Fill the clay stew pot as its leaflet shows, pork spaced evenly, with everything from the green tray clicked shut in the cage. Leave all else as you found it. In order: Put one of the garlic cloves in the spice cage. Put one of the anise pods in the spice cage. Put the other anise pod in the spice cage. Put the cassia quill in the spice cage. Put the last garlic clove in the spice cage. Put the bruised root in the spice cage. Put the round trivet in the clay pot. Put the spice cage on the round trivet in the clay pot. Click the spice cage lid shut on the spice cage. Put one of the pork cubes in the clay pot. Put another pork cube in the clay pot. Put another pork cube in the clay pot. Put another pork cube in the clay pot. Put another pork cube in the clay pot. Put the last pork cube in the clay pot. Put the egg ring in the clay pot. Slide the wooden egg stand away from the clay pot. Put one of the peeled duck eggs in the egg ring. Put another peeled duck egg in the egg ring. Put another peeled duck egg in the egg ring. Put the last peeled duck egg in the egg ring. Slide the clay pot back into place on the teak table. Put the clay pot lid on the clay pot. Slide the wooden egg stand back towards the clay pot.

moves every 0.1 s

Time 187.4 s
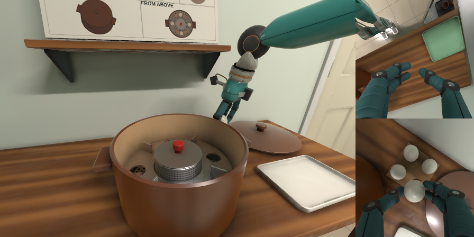C521 R536542358485596525566491574036t500471645i512525646m488524647e598469294 L404517277501600500403501525016t500517646i512484647m488484646e367460212 E486522

R484446470498484499500e508472494
R475452465498480499500t500506499m500495499e503477496
R465461463499479500500e494482501
R455478463499479500500e484492507
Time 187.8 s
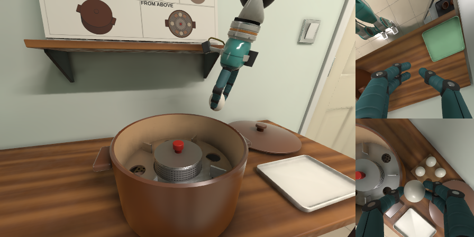C521 R528523346481596520547491588036t500471645i512525646m488524646e600459293 L404517277500600500403501525016t500517646i512484647m488484646e367460212 E486522

R448490465499478500500e475498511
R445500465499479500500e469502514
R445504465500481501500e466504514
R446506463500484502500e465506512
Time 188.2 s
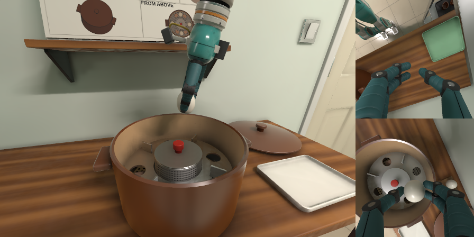C521 R502520328476596512515492599036t500471645i512525646m488524647e587459299 L404518277501600499403501525016t500517646i512484647m488484646e367460212 E486522

R448506462500486502500e464505510
R455508464500489501500
R464511469500493501500
R477511480
